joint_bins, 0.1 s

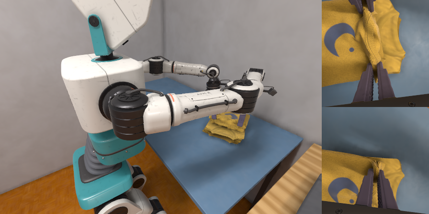R joints 88 17 -93 42 -89 86 91, 633 -199 86, 1 0 -100, -91 -42 -1, 10. L joints 86 -7 -90 45 -90 78 -14, 576 -77 85, 7 -16 -98, -91 -41 0, 9. Torso joints 330. Base. Camera -33 -520 555, 44 75 -50, 85 -52 -4

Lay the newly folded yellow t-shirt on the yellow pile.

127 127 128 126 128 128 127 7 127 127 128 126 128 127 127 5 128 128 128 128
